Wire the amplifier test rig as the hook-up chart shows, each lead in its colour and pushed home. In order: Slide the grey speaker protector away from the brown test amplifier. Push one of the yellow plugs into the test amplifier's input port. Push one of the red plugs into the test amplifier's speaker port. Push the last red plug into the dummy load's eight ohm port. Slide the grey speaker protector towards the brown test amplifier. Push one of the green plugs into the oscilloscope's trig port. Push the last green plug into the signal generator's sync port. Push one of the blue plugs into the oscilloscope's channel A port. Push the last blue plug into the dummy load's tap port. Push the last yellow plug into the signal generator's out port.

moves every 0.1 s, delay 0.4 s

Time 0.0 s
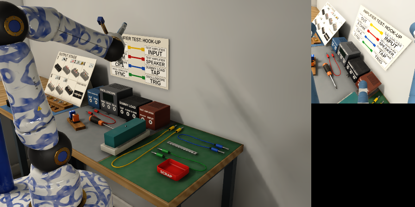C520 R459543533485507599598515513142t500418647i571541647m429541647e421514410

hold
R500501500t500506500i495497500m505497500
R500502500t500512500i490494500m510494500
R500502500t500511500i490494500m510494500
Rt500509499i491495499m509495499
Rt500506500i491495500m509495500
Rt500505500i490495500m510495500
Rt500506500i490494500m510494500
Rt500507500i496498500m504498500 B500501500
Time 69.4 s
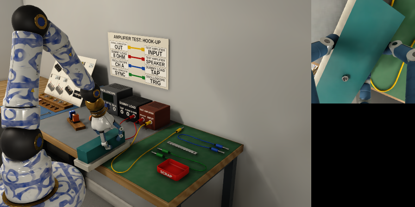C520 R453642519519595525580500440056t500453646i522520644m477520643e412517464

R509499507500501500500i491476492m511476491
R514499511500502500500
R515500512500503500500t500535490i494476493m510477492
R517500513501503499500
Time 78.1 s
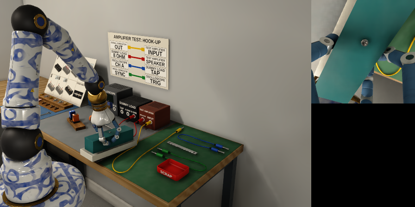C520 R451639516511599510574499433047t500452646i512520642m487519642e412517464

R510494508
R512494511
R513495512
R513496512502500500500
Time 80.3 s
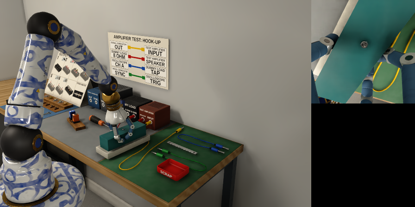C520 R464642528514598516574500433046t500452646i510520641m487519642e418523474

Rt500498500i503500501m496500501
Rt500495500i510502502m491502502
Rt500494500i522505504m480507503
R499500499t500497500i527504504m477504503
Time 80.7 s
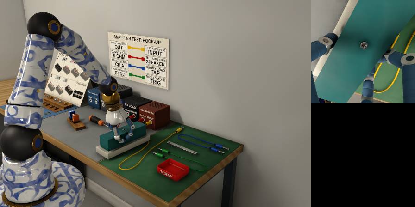C520 R464642528515598516574500433049t500449646i510521641m488520641e418523475

Rt500501500i520501503m483502503
Rt500504500m491499501
R500496500t500504500i504499501m496499501
R500493500t500504500
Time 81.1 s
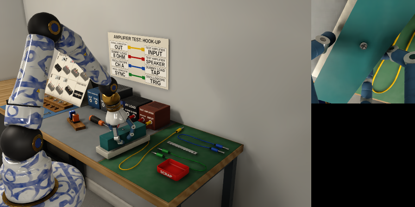C520 R464643528515598516574500432062t500445646i519523643m478522644e418523475

R500488499500499500500t500504500
R501484499500498500500t500505500
R502480499500494499500t500505500
R503479499500490499500t500501500i498498500m502498500
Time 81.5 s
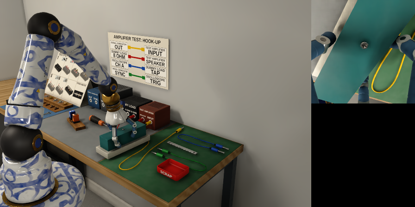C520 R464643528515598516574500432080t500447646i539524646m461524646e418523475

R505481498499486499500t500501500i493495500m507495500
R507484497499482498500t500499500i490494500m510494500
R508488497499477497500t500499500i490494500m510494500
R509491496499475497500i489494500m511494500
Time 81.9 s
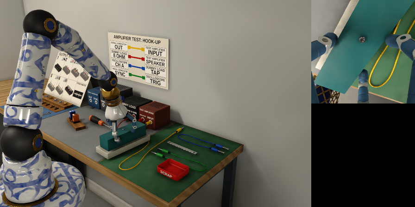C520 R464636528515597517576500436080t500449647i540524647m460524647e416520471

R510492496500473497500i489494500m511494500
R510492497500473497500t500504500i497498499m503498499
R509492497500473497500t500515498i488493494m512493494
R509493496499473497500t500505500i496498500m504498500
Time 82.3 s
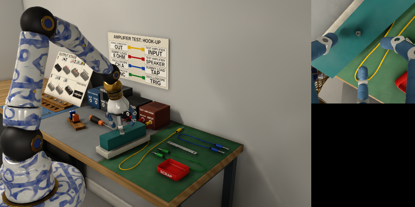C520 R467629527513597519591496458067t500449647i531518647m468518647e418518465

R511493496500473497500t500506500i498499501m502499501
R513494496501474497500t500507501
R519497493501476498500t500511500
R526500491501477498500t500512500
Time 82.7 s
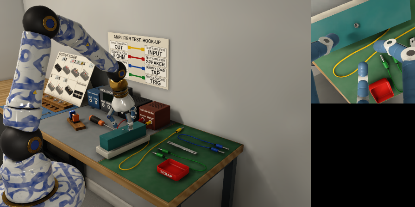C520 R471626526508597523600492496049t500454646i522513645m478513645e421518461

R534504489502479498500t500512500
R540507488503481499500t500506498i491495497m509495497
R545510487503483500500t500514494i479488489m521488489
R548513486504483500500t500503501i501500501m499501501
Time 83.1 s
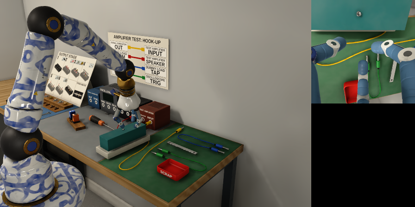C520 R476624524503596526593488534038t500464647i520512646m480511646e426518460

R545514487506483500500t500505499i498498499m502499499
R539515489509483501500t500496504i512507506m488507506
R531515493511482503500t500498502
R524516496512481505500t500497502
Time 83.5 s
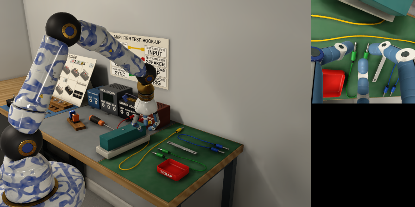C520 R493626519495595529580486559018t500477644i512507643m488507643e439523461

R518517499513480507500i503502501
R514518501514479508500
R512517502514480509500
R510516502512481510500
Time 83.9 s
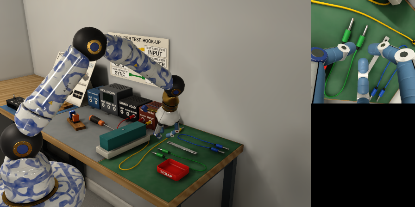C520 R509633515484591538563480575024t500478647i517510646m483510646e457534459

R509514502510484509500
R507512502508488507500
R504508501505492505500
R502504501503495503500
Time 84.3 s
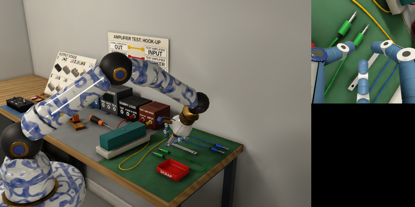C520 R515640515460579546541470586029t500477647i519511647m481511647e474552455

R501502501501497502500
hold
hold
hold
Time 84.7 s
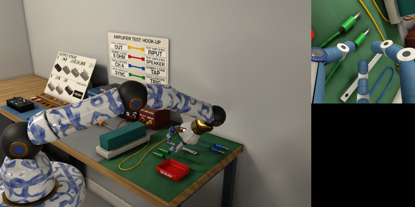C520 R518644516443568546527463589029t500477647i519511647m481511647e483572457

hold
R498500501
R497501503
R496502503501500500500
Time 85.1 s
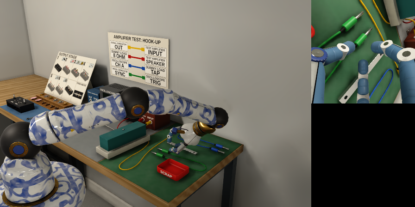C520 R518645516441567545525463589029t500477647i519511647m481511647e484576458

R496503503
R496502503
R496502503
R496502503
R496502503
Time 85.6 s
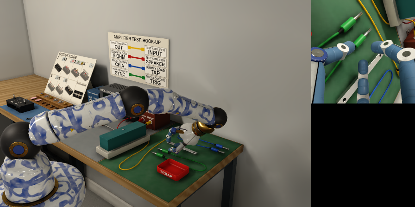C520 R517645517441567545525463589029t500477647i519511647m481511647e484575458

R496502503
R496502503
R496502503
R496502503
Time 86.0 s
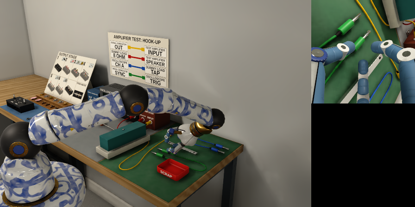C520 R515647518441567545526462589029t500477647i519511647m481511647e484574458

R496502503
R496502503500499500500
R497503502
R498505501
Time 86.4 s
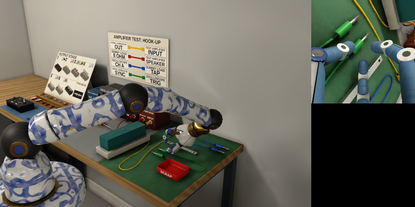C520 R514647519441567545526462589029t500477647i519511647m481511647e483573458

R499506501
R499505501
R500504500
R500504500
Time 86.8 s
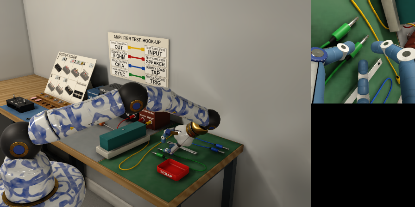C520 R512649521440567545525462589029t500477647i519511647m481511647e483573459

R500504500
R499504500
R499504500
R500505501t500499500
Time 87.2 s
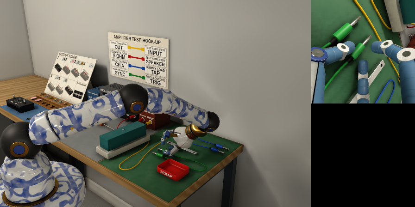C520 R511651521440567545525462589029t500477647i519511647m481511647e483574459

R500500501
Rt500497501
hold
Rt500497501
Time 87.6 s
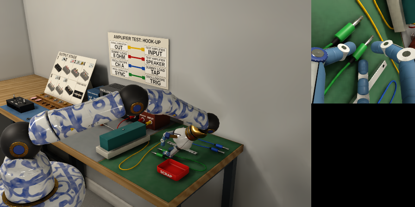C520 R511652521440567545525462589028t500479646i519511647m481511647e483575459

hold
hold
Rt500501501i497498500m503498500
R500502500t500503501i495497500m505497500
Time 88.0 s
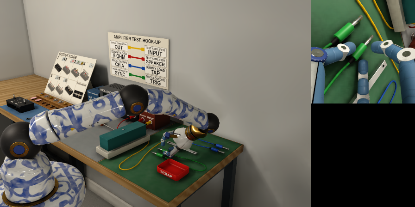C520 R511652521440567545525462589028t500478646i519511647m481511647e483575460

Rt500504501
R500503501t500504501i496498500m504498500
R500503501t500502499i496497498m504497498
Rt500504498i493496497m507496497
R500502501t500504498i493496496m508495496
Rm506496497
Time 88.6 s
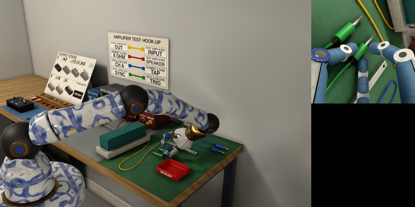C520 R511652521440567545525462589019t500482646i515509647m485509647e483575460

R500499500
R500496500i499499500m503494498
R500493500t500502499i500500501m502495498
R500491500t500501500i502501502m500496500
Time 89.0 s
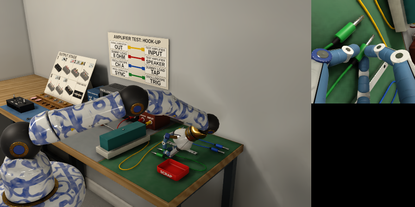C520 R511653521440567545525462589010t500486645i509505644m489508646e483576460

R500488500
R500485500t500502499
R500484500t500504498m502496498
R500485500
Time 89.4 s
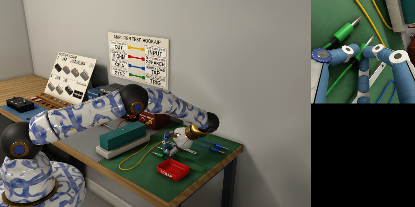C520 R511651521440567545525462589009t500485646i507504644m489508646e483574459

R500490500
hold
hold
hold
